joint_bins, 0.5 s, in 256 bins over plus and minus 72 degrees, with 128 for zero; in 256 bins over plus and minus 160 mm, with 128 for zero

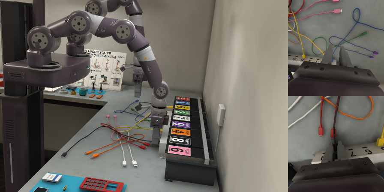R joints -8 63 21 67 0 30 9, 520 -122 30, -1 0 -100, 1 100 0, 15. L joints 0 33 20 116 0 11 -1, 386 189 138, 1 0 -100, 2 100 0, 25. Torso joints 754. Base. Camera 585 -1233 523, -11 96 -26, 99 14 8

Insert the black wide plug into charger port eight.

128 129 127 126 128 129 128 1 128 128 128 128 128 128 128 67 128 128 128 128
